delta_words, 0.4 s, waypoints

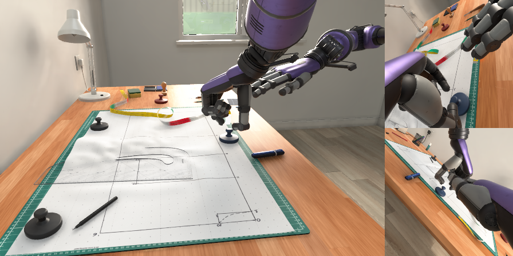R 350 342 1064, -31 94 -11, -85 -33 -41, 52, tips 97 182 130, 47 251 169, 8 268 179, -31 254 170, -69 211 154. L 121 347 905, -2 100 2, 67 3 -74, 21, tips 29 -48 196, 30 -115 198, 11 -76 130, -17 -71 116, -37 -68 104. Camera 1160, 0 36 93, 100 1 0

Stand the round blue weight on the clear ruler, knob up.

R down 1t500500500i500501500m500500500r501500500l499504494 L down 28 away 1 tipaway 0 close 3t500498500i500502500m501500500r500500500l500500500
